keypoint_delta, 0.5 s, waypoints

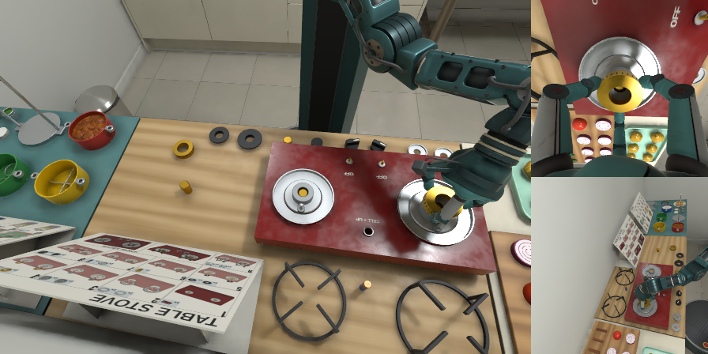R 316 541 235, -1 100 0, 60 0 80, 63, tips 0 -39 152, 35 20 152, -35 20 152. Base. Camera 654, -7 87 49, 100 8 0

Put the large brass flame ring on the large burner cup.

R499512499510499513492499489t500514496i482492495m517492495
